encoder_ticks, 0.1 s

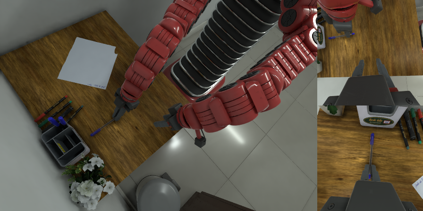R joints -25 27 3 3 -9 -22 22, 807 51 766, 47 0 -88, 0 -100 0, 6. L joints 57 27 -30 6 12 -34 -86, 699 183 842, 16 -33 -93, -98 1 -17, 35. Torso joints 552. Camera 870 235 1400, -33 -17 -93, -75 64 15
1760,2357,2077,2079,1941,1798,2300,6,2696,2357,1701,2122,2179,1667,1069,35,552

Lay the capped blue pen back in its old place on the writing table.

1760,2353,2077,2085,1944,1793,2296,0,2696,2357,1700,2121,2179,1667,1070,35,552
